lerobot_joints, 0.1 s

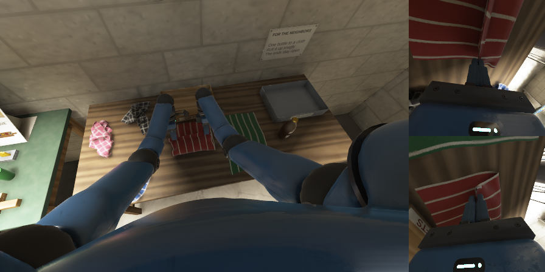R joints -11 34 55 4 -108 -79, 542 -111 82, -34 0 -94, -94 0 34, 7. L joints -15 35 52 5 -106 106, 539 69 81, -34 0 -94, -94 0 34, 2. Torso joints 777. Base. Camera 94 -13 865, 47 -9 -88, -19 -98 0
{"right_j1.pos": -11.0, "right_j2.pos": 33.6, "right_j3.pos": 54.5, "right_j4.pos": 3.9, "right_j5.pos": -107.6, "right_j6.pos": -78.5, "right_grip.pos": 7, "left_j1.pos": -15.4, "left_j2.pos": 35.2, "left_j3.pos": 51.7, "left_j4.pos": 5.2, "left_j5.pos": -106.0, "left_j6.pos": 106.0, "left_grip.pos": 2, "t1.pos": 777.0, "forward.pos": 0.0, "left.pos": 0.0, "turn_left.pos": 0.0}

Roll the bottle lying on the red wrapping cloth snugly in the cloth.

{"right_j1.pos": -11.1, "right_j2.pos": 33.7, "right_j3.pos": 54.4, "right_j4.pos": 3.9, "right_j5.pos": -107.6, "right_j6.pos": -78.4, "right_grip.pos": 4, "left_j1.pos": -15.3, "left_j2.pos": 35.6, "left_j3.pos": 51.0, "left_j4.pos": 5.2, "left_j5.pos": -105.7, "left_j6.pos": 106.0, "left_grip.pos": 18, "t1.pos": 777.1, "forward.pos": 0.0, "left.pos": 0.0, "turn_left.pos": 0.0}
